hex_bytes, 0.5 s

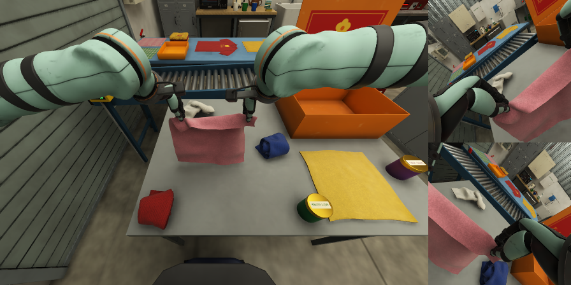R 94 263 315, 0 100 -1, 1 1 100, 0, tips 11 30 104, 18 42 105, 4 44 107. L -94 261 315, 20 98 -1, 0 -1 -100, 0, tips 13 -31 105, 18 -41 105, 4 -42 106. Base. Head 0 36. Camera 474, 0 77 64, 100 0 0

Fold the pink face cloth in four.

7FF6CB7847E8803803FFF80080080080080080080080080081A93A78581A80081FFFF800800800800800800800800800800800800800800
